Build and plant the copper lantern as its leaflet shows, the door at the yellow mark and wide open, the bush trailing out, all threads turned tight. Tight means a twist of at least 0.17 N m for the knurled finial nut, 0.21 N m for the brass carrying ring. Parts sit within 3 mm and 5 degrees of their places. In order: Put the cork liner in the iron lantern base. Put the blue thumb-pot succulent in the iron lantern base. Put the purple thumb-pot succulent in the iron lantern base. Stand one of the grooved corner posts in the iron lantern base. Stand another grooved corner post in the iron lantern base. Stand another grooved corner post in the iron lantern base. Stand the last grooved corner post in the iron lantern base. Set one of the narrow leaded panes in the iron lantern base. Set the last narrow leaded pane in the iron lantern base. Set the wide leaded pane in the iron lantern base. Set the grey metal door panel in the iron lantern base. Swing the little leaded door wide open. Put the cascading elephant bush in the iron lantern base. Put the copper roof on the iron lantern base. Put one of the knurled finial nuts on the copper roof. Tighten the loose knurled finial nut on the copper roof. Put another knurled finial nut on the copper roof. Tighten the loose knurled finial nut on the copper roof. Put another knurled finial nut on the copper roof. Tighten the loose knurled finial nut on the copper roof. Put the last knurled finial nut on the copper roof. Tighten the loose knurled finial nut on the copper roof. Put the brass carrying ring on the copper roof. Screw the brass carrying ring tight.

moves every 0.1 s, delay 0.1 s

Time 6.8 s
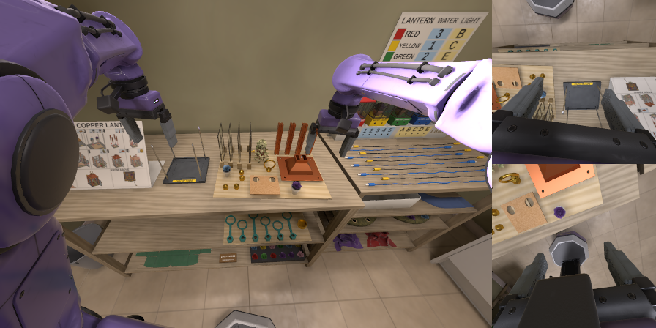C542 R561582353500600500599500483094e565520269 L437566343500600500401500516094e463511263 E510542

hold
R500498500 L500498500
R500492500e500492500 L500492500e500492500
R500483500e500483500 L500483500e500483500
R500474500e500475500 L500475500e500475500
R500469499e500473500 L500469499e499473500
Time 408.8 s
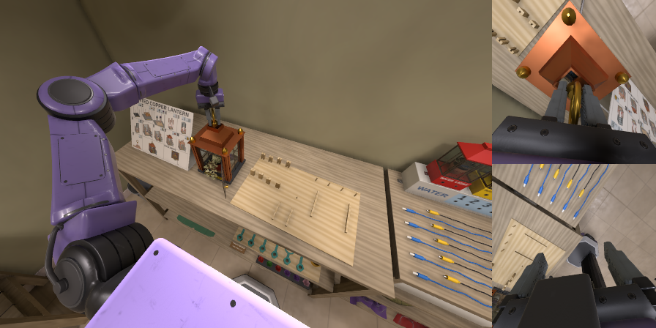C550 R652576271500600500533500406094e588509218 L466604391500600500401500485025e418544322 E526550

L500500500500450500540
L500500500500433500532
L500500499500429500500
L500500499500429500500
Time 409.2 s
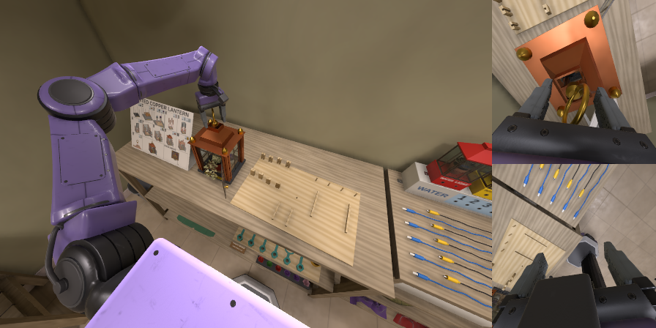C550 R652576271500600500533500406094e588509218 L466604391500600500419500441072e419545322 E526550

L499500499500428500500
L499500500500428500500
L500500500500428500500
L500500500501429500500
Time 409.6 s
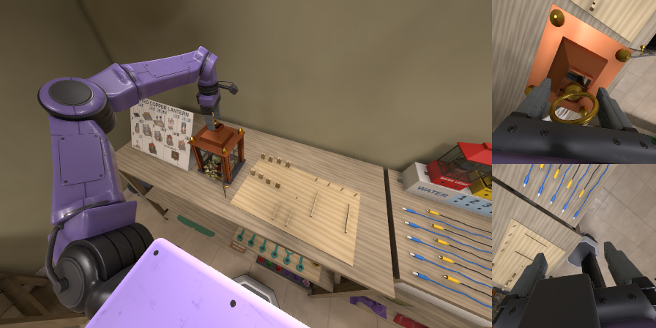C550 R652576271500600500533500406094e588509218 L466604390500600499494499400072e418545322 E526550

L500500499501429500500
L500500499500429500500
L500500500500428499500
L500500500500428500500
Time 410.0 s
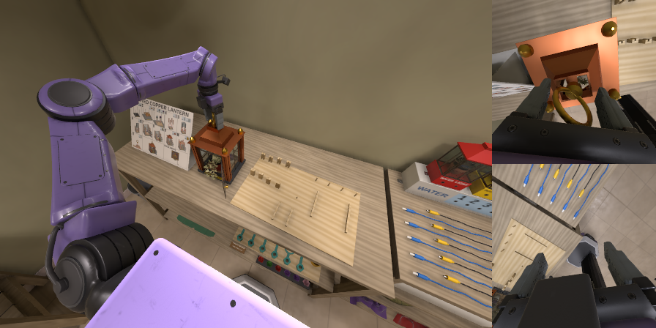C550 R652576271500600500533500406094e588509218 L466604390500600500573500432072e418546322 E526550

L501500500500428500500
L501500500500429500500
L501500500500429500500
L500500500500428500500
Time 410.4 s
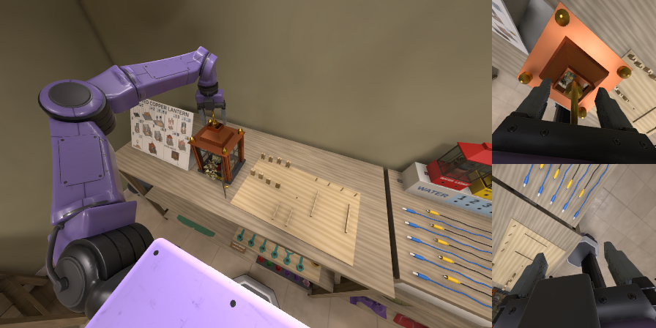C550 R652576271500600500533500406094e588509218 L467604390500600500599500514072e417546322 E526550

L500500500500428500500
L500500500500428500500
L500500500500431500500
L500500500500445500500
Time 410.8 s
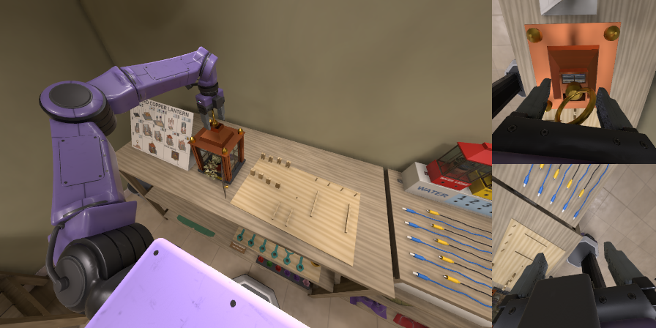C550 R652576271500600500533500406094e588509218 L467604391500600500552500586072e417547322 E526550

L500500500500461500500
L500500500500472500500
L500500500500476500500
L500500500500476500500
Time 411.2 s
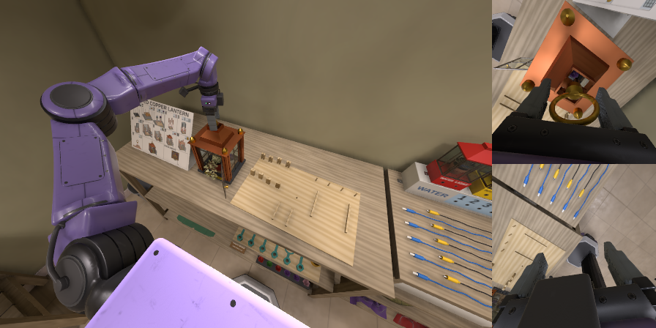C550 R652576271500600500533500406094e588509218 L467604391500600500497500600072e417547323 E526550

L500500500500474500500
L500500500500460500500
L500500500500445499500
L500500500500433499500
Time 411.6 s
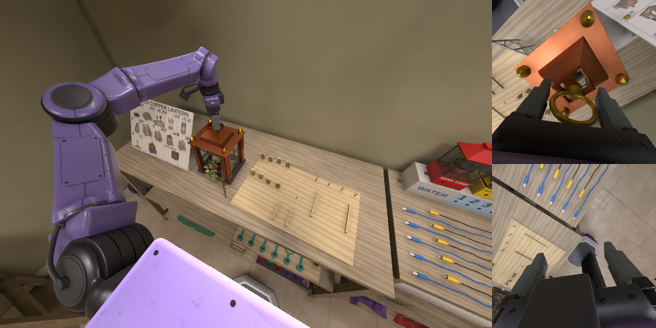C550 R652576271500600500533500406094e588509218 L467604391500600500462500593072e417547323 E526550

L499500500500433500500
L499500500500453500500
L500500500500477500500
hold
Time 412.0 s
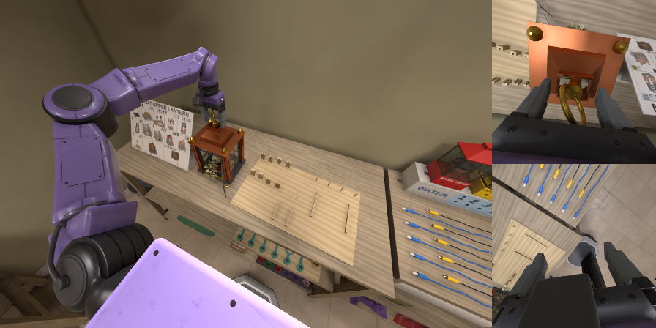C550 R652576271500600500533500406094e588509218 L466604391500600500409499541072e417548323 E526550

L500499500500499500500
hold
L500500500500500500460
L500500500500500500460
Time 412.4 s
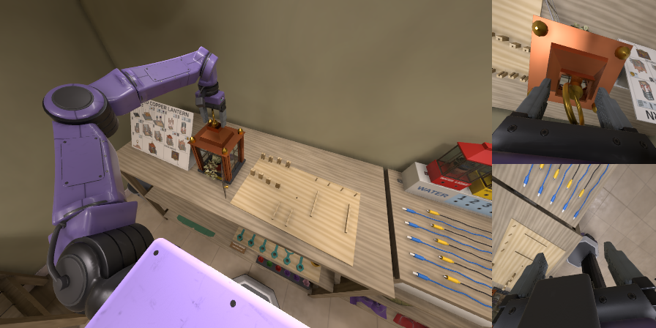C550 R652576271500600500533500406094e588509218 L467604391500600500407500536072e417548323 E526550

L500500499500500500460
L500500500500500500468
hold
hold
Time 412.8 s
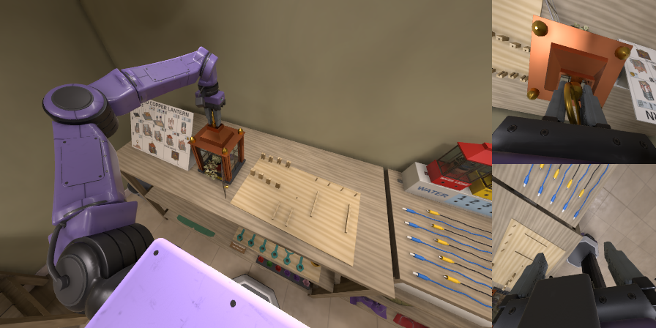C550 R652576271500600500533500406094e588509218 L467604391500600500407500536024e417548323 E526550

L500500500500504500500
L500500499500525500500
L500500499500548500500
L500500499500565500500
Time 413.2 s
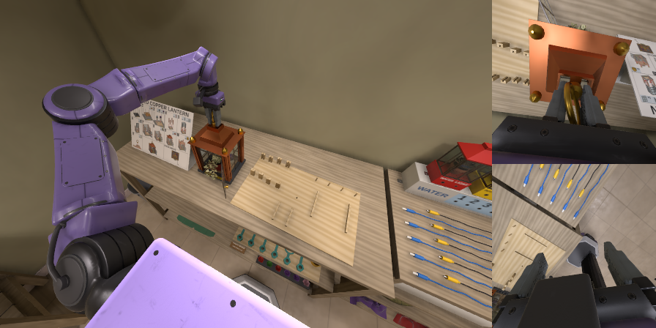C550 R652576271500600500533500406094e588509218 L467604391500600500414500550024e417548323 E526550

L500500499500570501500
L500500499500572501500
L500500499500572500500
L500500499500572500500
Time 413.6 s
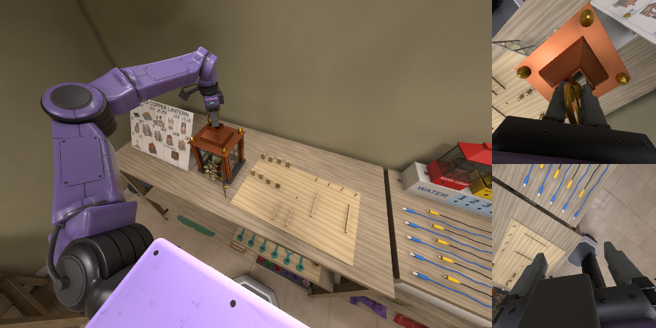C550 R652576271500600500533500406094e588509218 L467604391500600500482500598024e417548323 E526550

L500500499501572500500
L500500499501572500500
L500500499501572500500
L500500500501572500500
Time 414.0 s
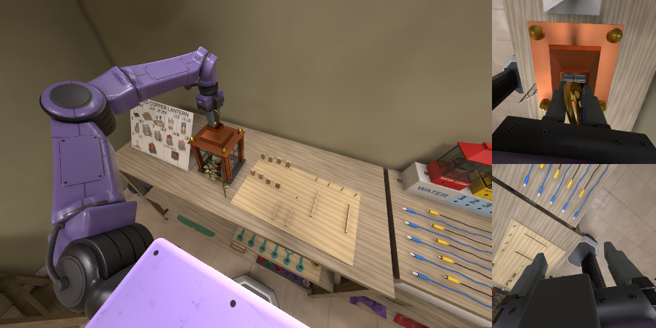C550 R652576271500600500533500406094e588509218 L466604390500600500565500576024e417547322 E526550

L500500500501571500500
L500500500501571500500
L500500500501572500500
L500500500501572500500
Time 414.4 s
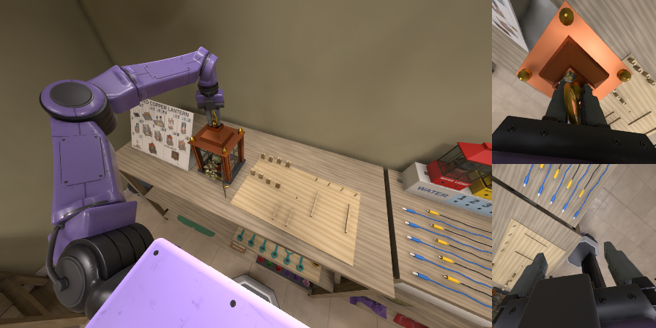C550 R652576271500600500533500406094e588509218 L466604390500600499600500499024e418546322 E526550

L500500500500572499500
L500500500500572499500
L500500500500572499500
L500500500500572499500
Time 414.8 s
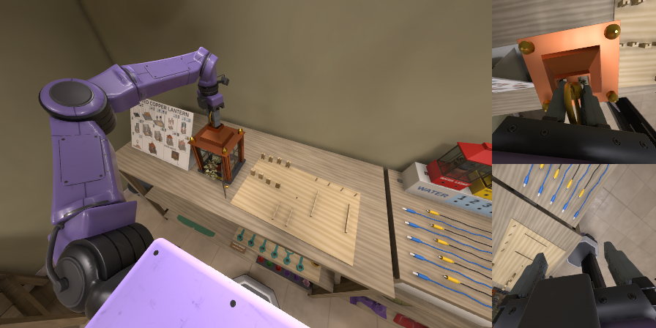C550 R652576271500600500533500406094e588509218 L466604390500600500562500421024e418546322 E526550

L500500500500571499500
L500500500500571499500
L500500500500572500500
L500500500500572500500
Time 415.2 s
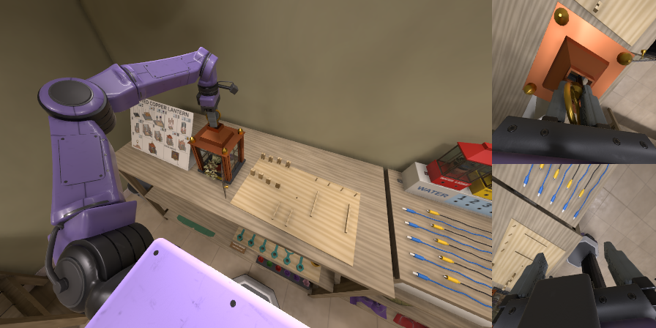C550 R652576271500600500533500406094e588509218 L466604391499600500479500402024e418545322 E526550

L500500500500572500500
L500500500500572500500
L500500500500568500500
L500500500500547500500
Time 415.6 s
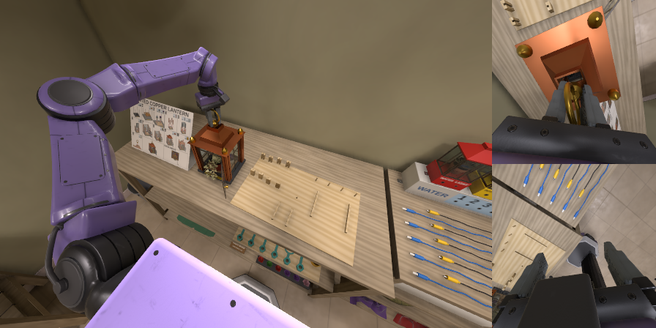C550 R652576271500600500533500406094e588509218 L466604391500600500411500455024e418545322 E526550

L500500500500523500500
hold
hold
hold
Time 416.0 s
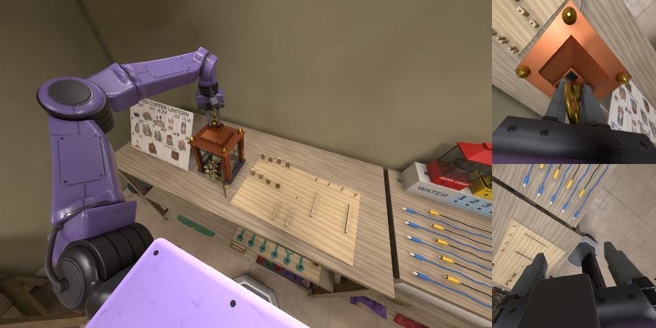C550 R652576271500600500533500406094e588509218 L466604391500600500401500484024e418545322 E526550

L500500499500477500540
L500500499500454500540
L500500499499436500540
L500499500500433500515
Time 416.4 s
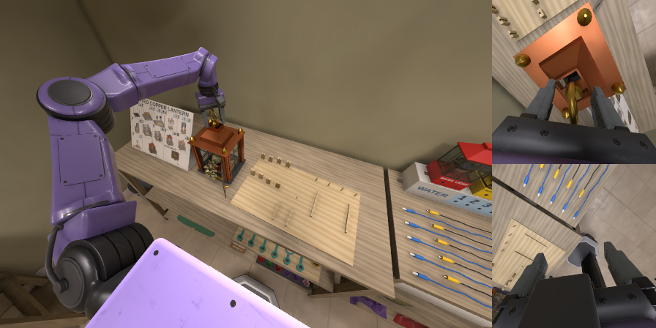C550 R652576271500600500533500406094e588509218 L466604391500600500412500452066e418545322 E526550

L500499500500432500500
L500499500500432500500
L500500499500432500500
L500500499500432500500
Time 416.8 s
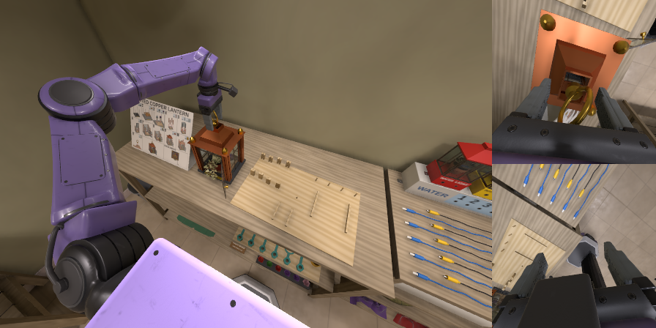C550 R652576271500600500533500406094e588509218 L466604391500600500477499403072e418545322 E526550

L500500499500432500500
L500500500500432500500
L500500500500432500500
L500500500500432500500
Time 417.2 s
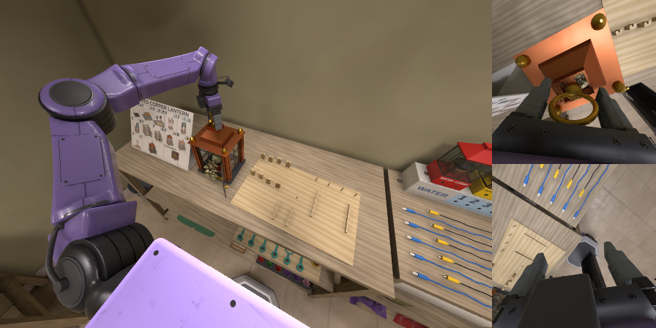C550 R652576271500600500533500406094e588509218 L466604390500600499557500418072e418545322 E526550

L500500500501432500500
L500500500501432500500
L500500500500432500500
L500500500500432500500
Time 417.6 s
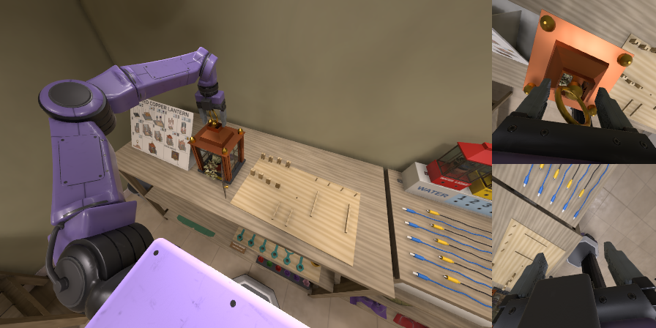C550 R652576271500600500533500406094e588509218 L466604390500600500599500488072e417546322 E526550

L500500500500432500500
L501500500500432500500
L501500500500431500500
L500499500500435500500
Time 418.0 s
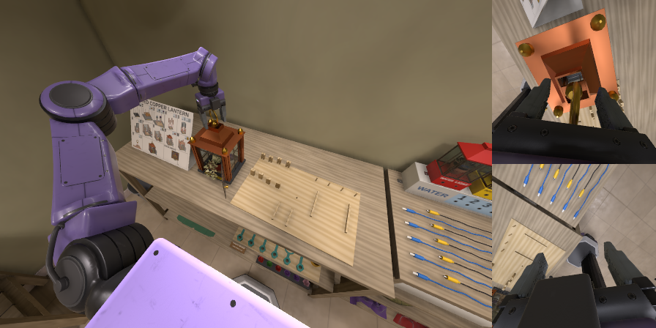C550 R652576271500600500533500406094e588509218 L467604391500600500575500566072e417547322 E526550

L500499500500455500500
L500500500500478500500
hold
L500500500
